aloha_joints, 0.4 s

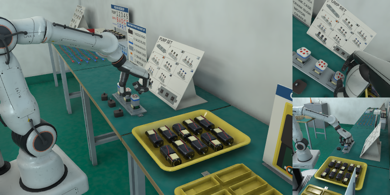R joints -8 -14 124 -30 43 23, 538 44 80, -2 3 -100, 97 -24 -3, 19, tips 24 38 154, 24 95 156, 9 62 105, -14 57 94, -30 56 84. Torso joints 308. Base. Camera -145 -846 585, 59 69 -42, 76 -65 -2
[-0.136, -0.243, 2.173, -0.526, 0.751, 0.401, 0.14, 0.024, 0.038, 0.154, 0.024, 0.095, 0.156, 0.009, 0.062, 0.105, -0.014, 0.057, 0.094, -0.030, 0.056, 0.084, 0.308, 0.000, 0.000, 0.000]

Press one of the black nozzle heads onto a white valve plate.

[-0.359, -0.260, 2.142, -0.871, 0.980, 0.602, 0.16, 0.024, 0.036, 0.154, 0.024, 0.097, 0.156, 0.009, 0.062, 0.104, -0.014, 0.057, 0.094, -0.030, 0.056, 0.085, 0.308, 0.000, 0.000, 0.000]
